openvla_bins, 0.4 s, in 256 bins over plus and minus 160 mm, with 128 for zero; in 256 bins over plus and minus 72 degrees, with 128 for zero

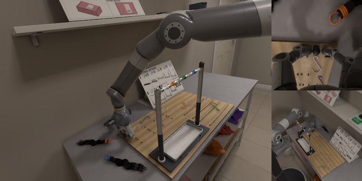R -62 262 815, 12 90 41, -65 -24 72, 25, tips 0 -25 158, 30 125 157, 0 23 160, -30 124 157. Base. Camera 588, -12 -90 -42

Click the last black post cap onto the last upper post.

128 128 128 128 128 128 8 128 126 126 128 123 132 128 125 125 128 124 131 128 128 128
